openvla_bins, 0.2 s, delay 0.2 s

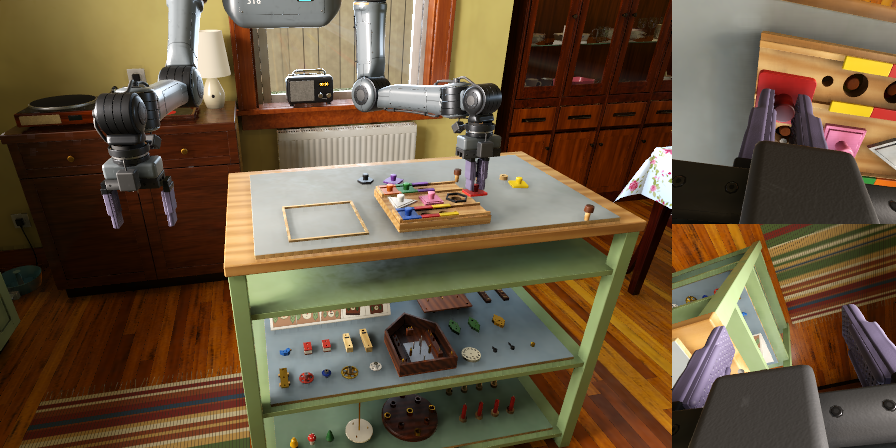R -377 -10 900, 1 89 45, -100 4 -6, 94. L 351 -100 1149, 3 93 36, -98 9 -15, 18. Base. Camera 542, -1 -89 -45

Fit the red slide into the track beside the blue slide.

128 128 128 128 128 128 255 128 135 131 128 128 128 37 128 128 128
